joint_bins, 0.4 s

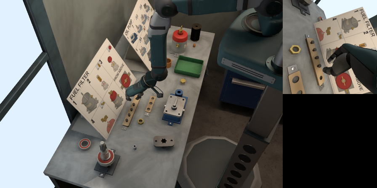R joints -27 89 93 -44 -23, 491 224 73, 20 -16 -97, 70 72 3, 12, tips 15 28 124, 15 66 125, 6 43 75. Torso joints 981. Camera -69 938 1207, 37 -52 -77, -83 -56 -2

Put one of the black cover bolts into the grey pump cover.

128 142 113 128 126 32 128 128 128 128 128 128 128 128 128 128
